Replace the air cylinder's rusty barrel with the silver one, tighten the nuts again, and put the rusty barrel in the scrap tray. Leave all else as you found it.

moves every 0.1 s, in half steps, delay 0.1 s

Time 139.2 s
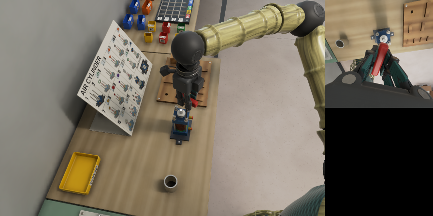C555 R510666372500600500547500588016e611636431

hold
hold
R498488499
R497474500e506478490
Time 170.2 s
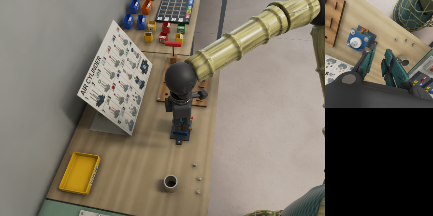C555 R501682364500600499510499400026e609614416

R463534550502486501500
R481548523502492501500
R493544505
R497532500
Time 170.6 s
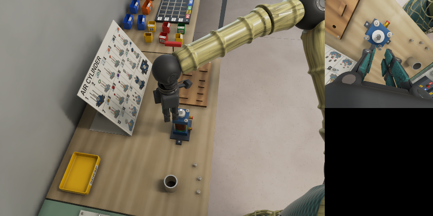C555 R494689373500600499519499402026e605619419

R501516498
hold
R500500500
hold
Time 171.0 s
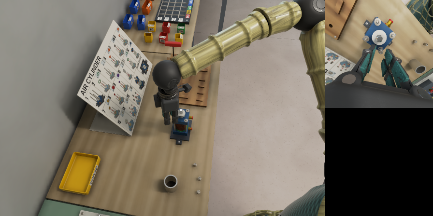C555 R494692373500600500519500402026e605619419

hold
hold
R501498498500500500474
hold
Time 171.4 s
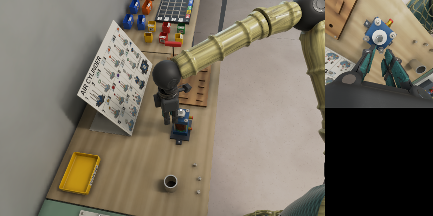C555 R494692373500600500519500402026e605619419

R498500499
R498500499
hold
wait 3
R501500496500474500500e498514509
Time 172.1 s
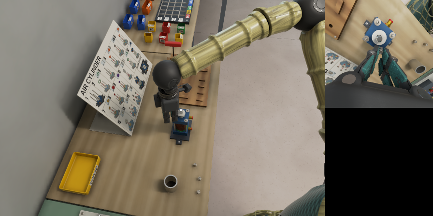C555 R494692373500600500519500402011e605619419

R502500491500446500500
R505500491500434500500e497526516
R505500491500434500500e497526516
R506500492500434500500e497524516
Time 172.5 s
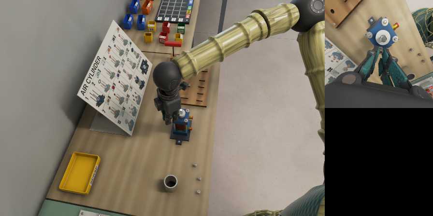C555 R495692372500600500555500416011e604624422

R506500492500434500500e500522516
R508500494500434500500e498524514
R508500494498440499500
R505500497498462499500
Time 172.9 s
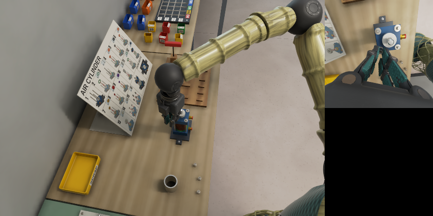C555 R496692370500600500588500452011e604629425

hold
hold
hold
R501488498
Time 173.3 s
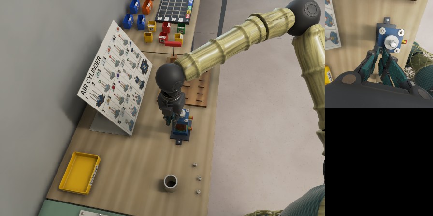C555 R497692370500600500593500462011e604629425

R501472498500502500500
R506454492500512500500
R513446485500528500500e513472488
R522462474500550500500e519468484
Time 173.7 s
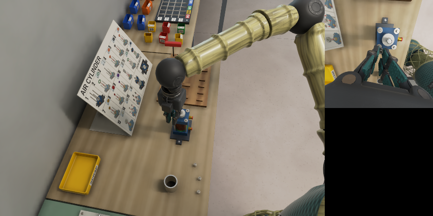C555 R498684369500600500588500453011e606625423

R530484465500570500500e521464481
R535496462501578498500e524462478
R538498459501580498500e525458477
R537500460500580500500e525458474
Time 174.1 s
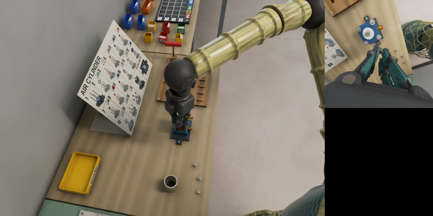C555 R506682361500600500550500414011e611617419

R537500460500580500500e526456472
R535504462500580500500e525458471
R532516462498576499500e520462470
R522552474498552499500e503482484
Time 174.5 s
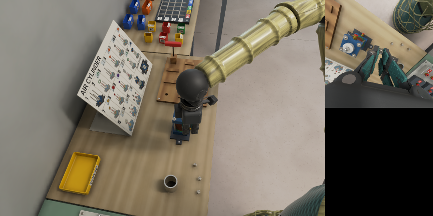C555 R513684353500600500494500400011e616608413

R510586488500526500500e483506501
R503606497500510500500e471520512
R501608498e467526514
R501602498e464526514
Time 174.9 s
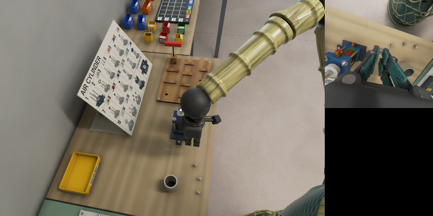C555 R515705351500600500482500402011e611610414

R500592500e466524513
R500572500e472520508
R501550498
R501530498
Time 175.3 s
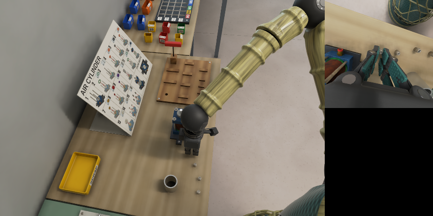C555 R515721351500600500482500402011e604615415

R500518500
R498508499
hold
hold
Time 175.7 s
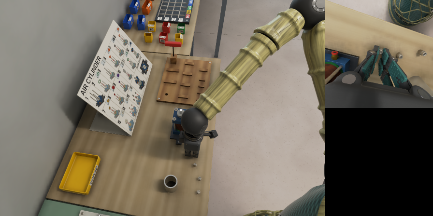C555 R515723351500600500482500402011e603615415

R500500500
R500500500500500500515
hold
hold
hold
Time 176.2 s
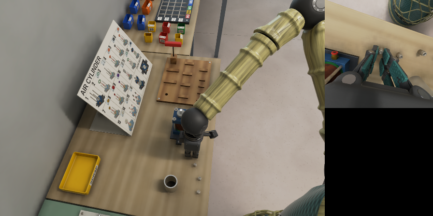C555 R515723351500600500482500402026e603615415

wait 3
R500498500
R500488500
R500476500
R501470498
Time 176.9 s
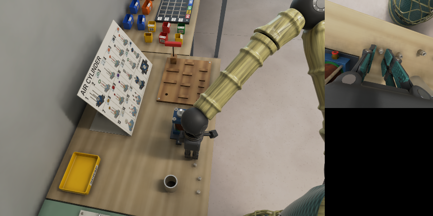C555 R515722351500600500482500402026e604614415

R501472498e512496502
R498484499
R498496499
hold
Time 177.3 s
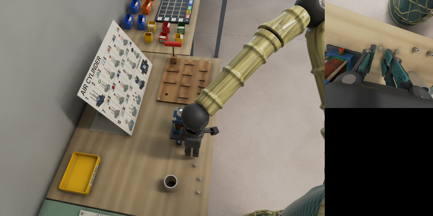C555 R515717351500600500482500402026e606614415

hold
R500482500500500500540
R500462500500500500540
R500436500500500500540e525486495
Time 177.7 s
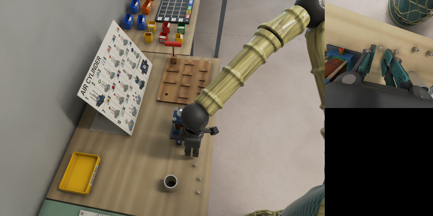C555 R515715351500600500482500402038e607612415

R500418500500500500531e532484493
R500404500e533478489
R497400503e532478488
R486406522e525486492
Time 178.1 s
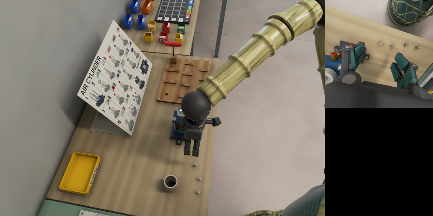C555 R515696351499600500482500402080e615608413

R474424546e516496500
R462458573e502510510
R453486586e491520516
R452502587e486524517
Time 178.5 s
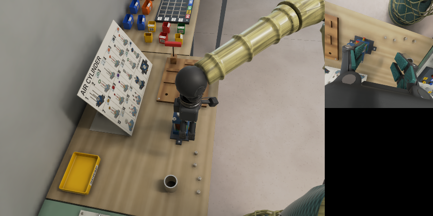C555 R509683363500600500482500402080e616610415

R455502580e485520514
R468504562e488516511
R479506540
R489508519
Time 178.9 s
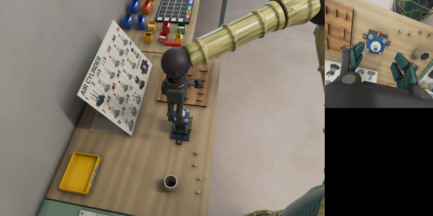C555 R500683378500600500482500402080e614613417

hold
hold
hold
hold
